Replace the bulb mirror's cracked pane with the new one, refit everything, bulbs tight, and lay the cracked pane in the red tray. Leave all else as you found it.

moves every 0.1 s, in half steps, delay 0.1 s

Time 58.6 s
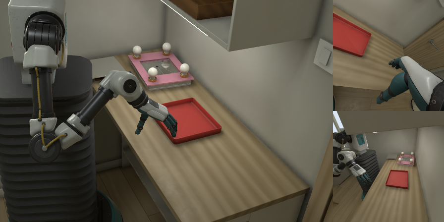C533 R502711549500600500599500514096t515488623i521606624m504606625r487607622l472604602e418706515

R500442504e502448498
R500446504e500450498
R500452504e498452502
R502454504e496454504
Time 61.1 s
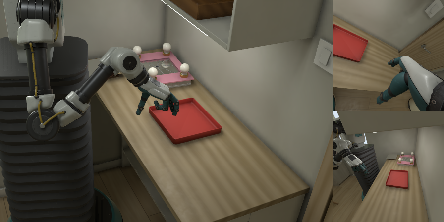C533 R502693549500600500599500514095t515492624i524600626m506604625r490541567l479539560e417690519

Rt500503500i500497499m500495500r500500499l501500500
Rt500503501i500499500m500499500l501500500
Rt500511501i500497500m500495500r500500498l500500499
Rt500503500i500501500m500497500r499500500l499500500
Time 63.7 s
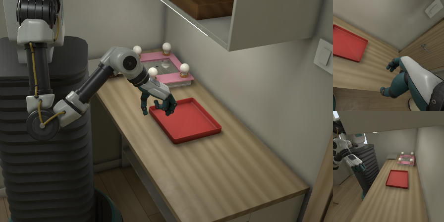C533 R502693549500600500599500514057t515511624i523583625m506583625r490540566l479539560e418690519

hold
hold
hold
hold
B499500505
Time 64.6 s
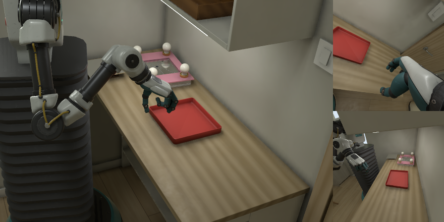C533 R504693556500600500598500520057t515511624i523583625m506583625r490540566l479539560e421691522

B490501553
B488502560
B486502566
B485502573
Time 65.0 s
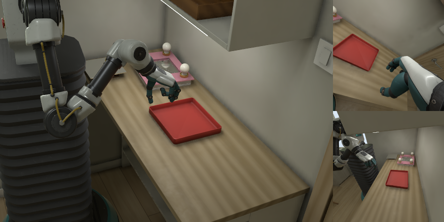C533 R506693573500600500593500536057t515511624i523583625m506583625r490540566l479539560e430691527

B485501579
B484501582
B483501584
B483502584
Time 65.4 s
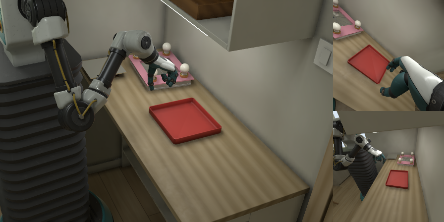C533 R504693598500600500582500557057t515511624i523583625m506583625r490540566l479539560e442691535

B484502584
B484502583
B484501582
B484501576
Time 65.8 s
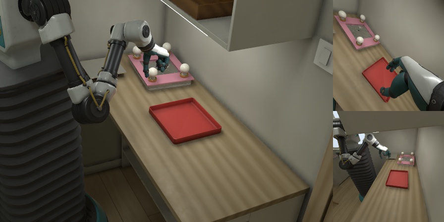C533 R496693623500600500566500575057t515511624i523583625m506583625r490540566l479539560e450691547

B485502572
B487502566
B489501560
B490501552
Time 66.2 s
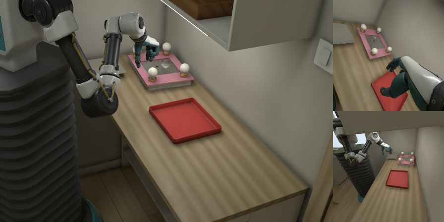C533 R485693641500600500550500586057t515511624i523583625m506583625r490540566l479539560e455691557

B491501543
B493501533
B496501523
B498501513
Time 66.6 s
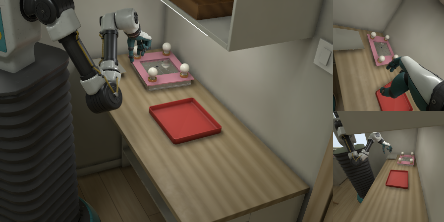C533 R479693649500600500541500591057t515511624i523583625m506583625r490540566l479539560e457691563

hold
hold
hold
hold
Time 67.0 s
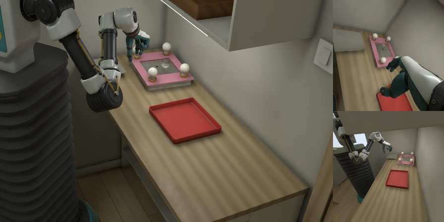C533 R478693650500600500541500591057t515511624i523583625m506583625r490540566l479539560e457691563

hold
R508508521496514502500
R518520540492526503500
R519530554489534507500
R525534560487538507500
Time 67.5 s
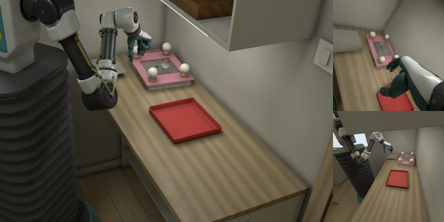C533 R481696654498600498550503586057t515511624i523583625m506583625r490540566l479539560e446697580

R534544569485550511500
R543550580483558514500
R545552584482560516500
R546552587486562517500
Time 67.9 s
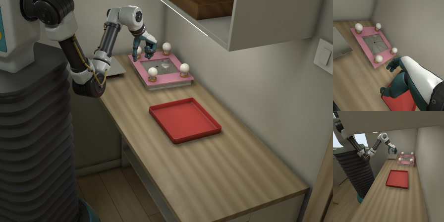C533 R487705668487599490574517565057t515511624i523583625m506583625r490540566l479539560e439695604

R546554587488564517500
R545554582490562517500
R543550576492558517500
R538542566497552516500
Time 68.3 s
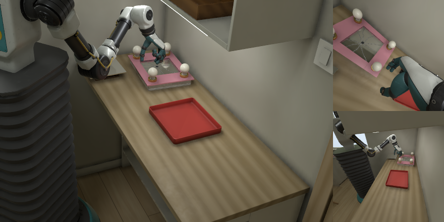C533 R495715684470595490591532528057t515511624i523583625m506583625r490540566l479539560e444685621

R524524540499534510500
hold
R500498500
hold
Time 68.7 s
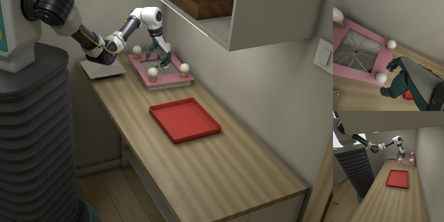C533 R499720692462593496592538510057t515511624i523583625m506583625r490540566l479539560e447680627

Rt500501500i500499500m500499500
R494512499
R490536499
R486558497t501504500i500498500m500499500r500500499l500500499
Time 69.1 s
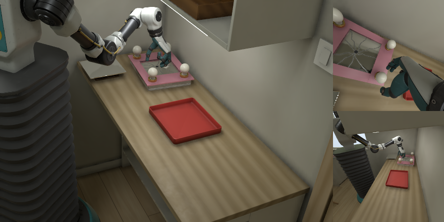C533 R499722691463593496592537510056t515511624i523583625m506582625r490540566l479539560e446680626

R486562497t500501500l500500499
R488546497t500512500i500488500m500488500l501500500
R492522497t500511500i500488500l500500501
Rt500511500i500489500m500488500r500500501
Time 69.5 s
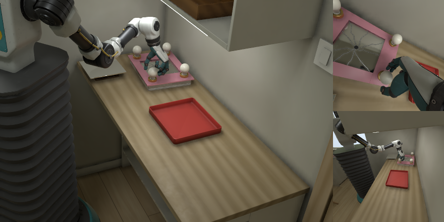C533 R497733691463593496592538510043t515518625i523576625m506576625r490540566l479539559e444682625

R498496500500498500500t500500499i500501500m500501500r499500500l500500499
R496496502500468500500t501513497i499496499m500496498r500500498l500500498
R494496503500422500500t502526492i498490497m500491496r500500497l501500497
R493496505500386500500t502529491i498486496m500487495r500500497
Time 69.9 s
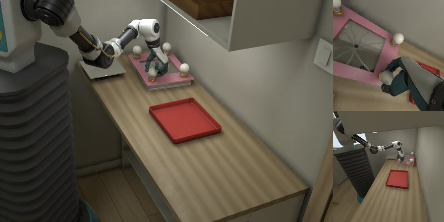C533 R497733691464593491590538521037t516522624i523574625m506574625r490540565l479539559e445683624

R496494504500374500500t500530490i499481495m500482494r500500497l501501497
R496494502502376500500t496529490r500500497
R496494502502374500500t493528490m501482494r500500497l501500498
R494494501502374500500t492529490i498483496r500500497l500500498
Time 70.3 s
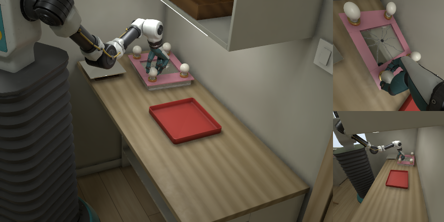C533 R497733691481592467547538580033t521525624i524572625m506573625r490540561l479540555e448681624

R494494499502374498500
R496494500502376500500i497486496r500501497l500500498
R496494498502372500500
R498494498502370500500t497528491i498487497m499484495l500501498
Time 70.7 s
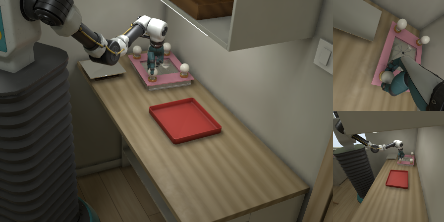C533 R496733691511592463472538588033t517523624i524571625m506573625r490541558l479540553e452677627

R498494498502370500500t497527491r499501499
R498494498502372500500i498488497m500485495
R498494498502370500500t496526492r500501499l500501499
R498494498500370502500t496525492r500501499
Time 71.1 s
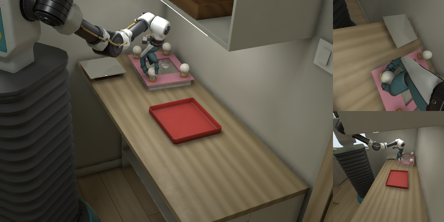C533 R497733690535592485415538537033t517524624i525571625m506574625r490542557l478541552e453671632

R498494498500368502500
R498494500500370502500
R498494500500370500500
R498494500500390500500t497516496i499492498m500490497
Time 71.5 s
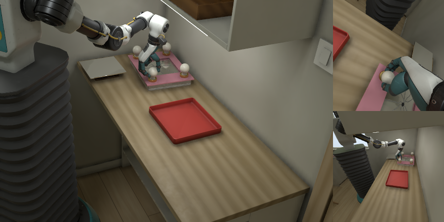C533 R498733690534592517417538458034t517524624i525571625m507574625r490542556l478542551e451668636

R496494502498434500500t499503500i500499500m500498500
Rt500498500i500502500m500501500
Rt500496500i500504500m500503500
Rt499491500i499507500m500507500r500499502l500499501
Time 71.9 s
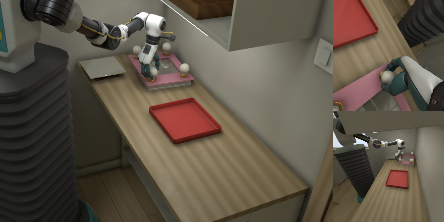C533 R498733691525592529440538429038t517522624i525574626m507576626r490542556l478542551e450668637

R494496499500502500500t498488500i499508500m500510500r500497503
Rt498492500i498507500m500504500r500498506l501498505
Rt499497500i499503500l501499504
Ri499500500l501498504
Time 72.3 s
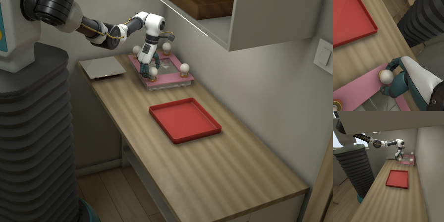C533 R497733691525593529440538430056t515511624i524582626m507584625r490540560l478540554e449668637

Rr500500502l500500504
Ri500499500r500500502l500500504
R497494494r500500502
Rr500500502
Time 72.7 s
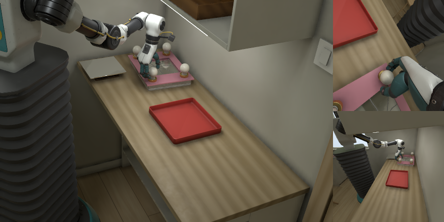C533 R497733691525593528440538430055t515512624i523582626m507582625r490540564l478539559e449668637

Rr500500502
hold
hold
R498496502500548500500
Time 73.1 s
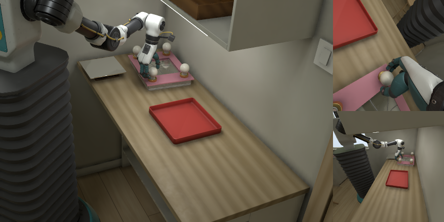C533 R497733690525593528440538430055t515512624i524582626m507582625r490540566l478539560e449669636

R495496506500598500500
R497494506500632500500
R495496506500634500500
R498496504500634500500
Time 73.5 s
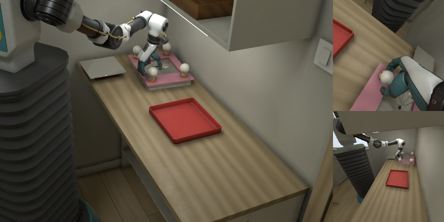C533 R497732691538593504408538488055t515512624i524582626m507582625r490540566l478539560e452668636

R498498504500634500500
R500496502500630498500
R500496504500628498500
R500496504502626500500
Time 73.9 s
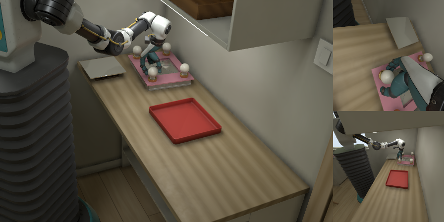C533 R497732691528592474432538563055t515512624i524582626m507582625r490540566l478539560e453674630

R502496502502628500500
R504496500500628498500
R504496500500628498500
R502498498500628500500
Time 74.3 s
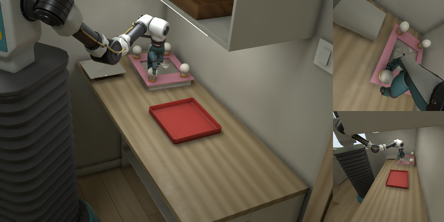C533 R497732691499593462503538593055t515512624i524582626m507582625r490540566l478539560e450680625

R502498496500626500500
R502496496500626500500
R502496496500626498500
R500496496500628498500
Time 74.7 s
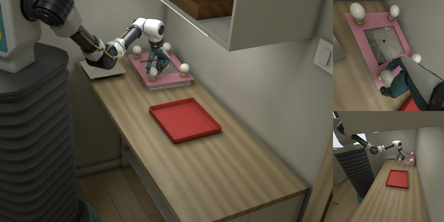C533 R497732690471593476571538559055t515512624i524582626m507582625r490540566l478539560e447683623

R499498494500628500500
R499498492500628500500
R499496494500628500500
R497496494500626500500
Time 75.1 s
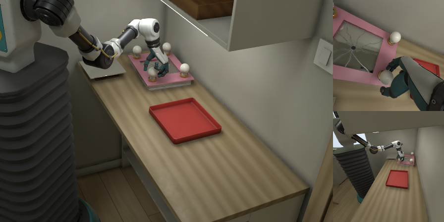C533 R497733691463593506591538486055t515512624i524582626m507582625r490540566l478539560e444682626

R494494495500626500500
R495496493498626500500
R492496495498628500500
R492496495498628500500
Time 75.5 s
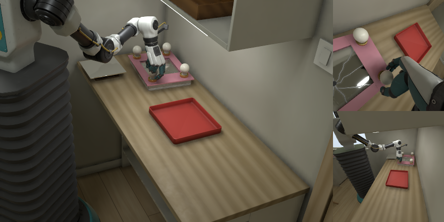C533 R497733691479593532551538422055t515512624i524582626m507582625r490540566l478539560e444677631

R492496497500628498500
R492496499500620498500t500506500i500494500m499494500
R494496497500578500500t500512500i500488500m499488500
Rt500512500i500488500m500488500
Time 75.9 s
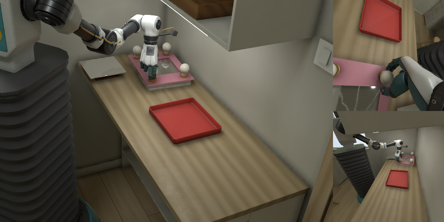C533 R497733691507593537484538409045t515517624i524576626m506577625r490540566l478539560e447671635

Rt500502500i500499500m500499500
R498496500500490500500t501508498i499497498m500498498r500500499l501500499
R500496500500452500500t502518496i499492498m500493497r500500497l501500497
R502496500500408500500t502524494i499488497m500489496
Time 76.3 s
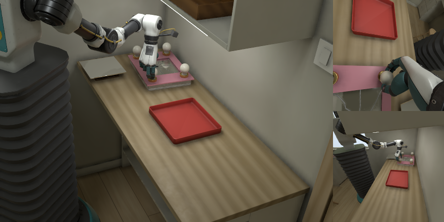C533 R497733691503593537491537408037t516522624i523574625m506574625r490540565l479539559e447672635

R504494498500380500500t501521495r500500497
R504494500500374498500t501523494i499485497m500487496r500500497l500500498
R504496502500372498500l501500498
R502496502500372500500t501524493r500500497l501501498
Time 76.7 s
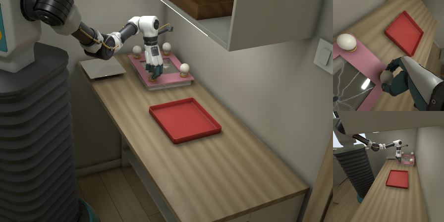C533 R497732691475593528561538431035t516522624i524573625m506573625r490540561l479539556e444678630

R500494504500374500500r500501497l500501498
R499494506500372500500
R497494506500372498500r500501498l500500498
R496496504500372500500
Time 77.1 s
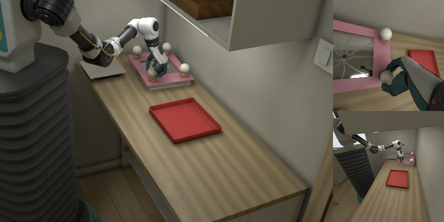C533 R497732691462593500593538499035t516522624i524573625m507573625r490541558l479540553e444682625

R494496503500372500500r500501498l500501498
R494496503500374500500
R492496501500372500500
R492496501502372500500r499501499l500501499
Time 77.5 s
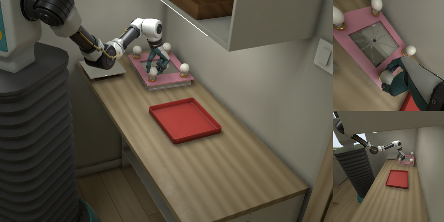C533 R497732691475593471562538569035t516523624i524573625m507573625r490541557l478541551e447682623

R490496499502374500500
R490496497500374500500
R490496497500372500500
R490496495498372502500
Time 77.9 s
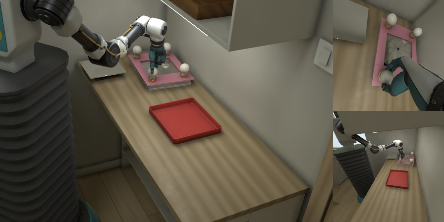C533 R497732691505593463489537592035t516523624i524573625m507573625r490542556l478542551e451679625

R493496493500374502500
R493496493500370502500
R493496491500372502500
R495494489498368500500
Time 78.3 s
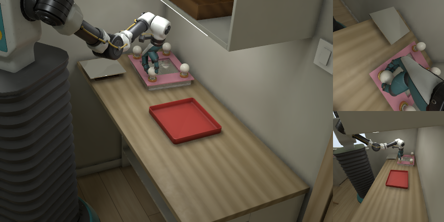C533 R497732691531593479424538553035t516523624i524573625m507573625r490542556l478542551e453673630

R497496490498368500500
R497496490498366502500
R499494490498368502500
R501494490498368500500
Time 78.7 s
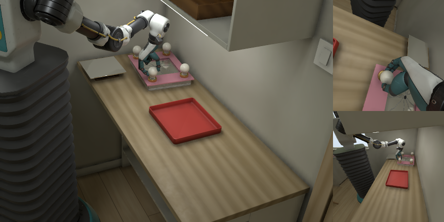C533 R497732691536593511411538476035t515523624i524573625m507573625r490542556l478542551e452668636

R503496490498374500500t501519495i498488497m499490497r500501500
R501496494498414500500t501507498i499496499m500496499
Rt500499500i500501500m500501500r500499500
R498496498t500497500i501503500m501503500r500499500
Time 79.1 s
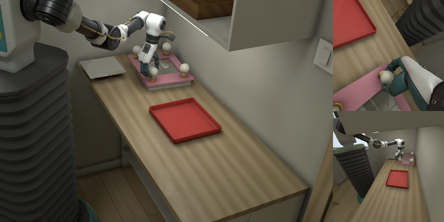C533 R497732691524593529440538430037t516521624i524574625m506574625r490543556l478542551e450668637

Rt500496500i501505500m500505500
Rt500490500i500508500m500509500r500499502l500499501
Rt500492500i499505500r500499506l501498505
Rm500503500r500499505l500498504
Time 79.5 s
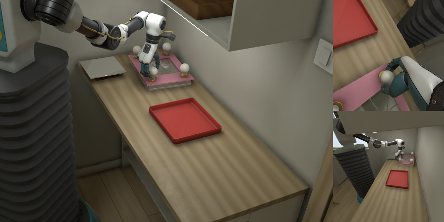C533 R497732691524593529440538430053t515513624i524582625m506582625r490541558l478541552e450668637

Rm500499500l501498506
Rr500501504
R496496500l501499504
hold
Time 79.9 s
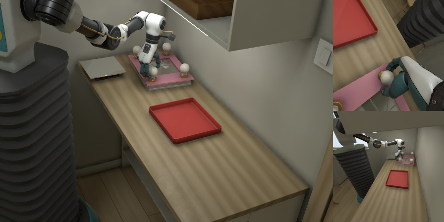C533 R497732691524593528440537430055t515512624i524582625m506582625r490541564l479539558e450668637

Rr500500502
hold
Rr500499501
Rr500499501
R496496500500522500500
R494496501500566500500
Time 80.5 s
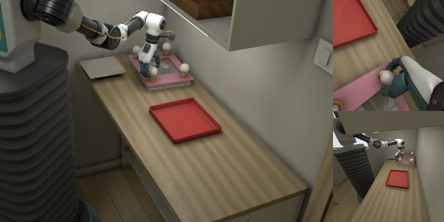C533 R497732691525593528437537432055t515512624i524582625m506582625r490540566l479539559e450668637

R494496503500606500500
R494496503500626500500
R498496504500630500500
R498496504500632500500
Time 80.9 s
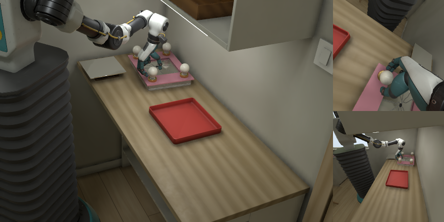C533 R497732691537593502407537494055t515512624i524582625m506582625r490540566l479539559e452668635

R498496504500628500500
R500496504500628498500
R502496502500626498500
R502496502500628500500
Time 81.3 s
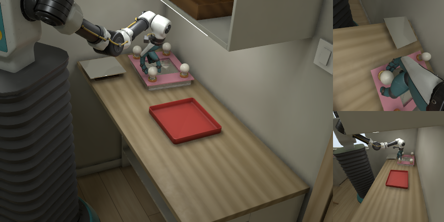C533 R497732691527593473435538566055t515512624i524582625m506582625r490540566l479539559e453674629

R502496502500628500500
R504496500500628500500
R502496500500626498500
R502496498500628498500
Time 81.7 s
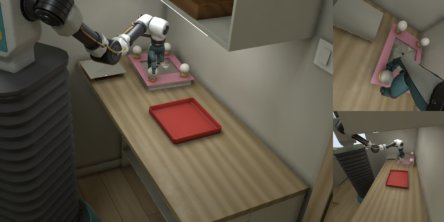C533 R497732691497593462506538592055t515512624i524582625m506582625r490540566l479539559e450680624

R500498498500628498500
R502498496500626500500
R503498494500626500500
R501496494500626500500
